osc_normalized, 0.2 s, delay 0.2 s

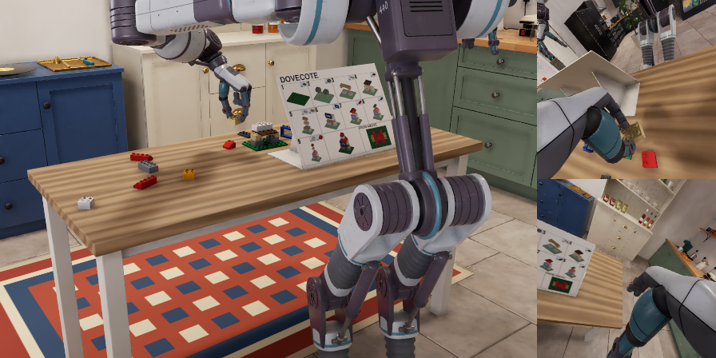R 405 -489 352, 0 0 -100, 100 0 0, 119, tips 21 -14 152, 30 130 154, 6 130 155. L 661 225 115, -1 -2 -100, 64 77 -2, 13, tips 21 -36 153, 24 -81 154, 9 -56 79. Base. Camera -1159 608 594, 90 -25 -35, -26 -97 0

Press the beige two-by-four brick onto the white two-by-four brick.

[0.000, 0.000, 0.000, 0.000, 0.000, 0.000, -1.00, 0.000, 0.000, 0.000, 0.000, 0.000, 0.000, 0.000, 0.000, 0.000, 0.066, -0.206, 0.035, -0.006, 0.003, -0.266, 1.00, 0.007, -0.004, -0.002, 0.000, 0.000, 0.000, 0.000, 0.000, 0.000, 0.000, 0.000, 0.000]
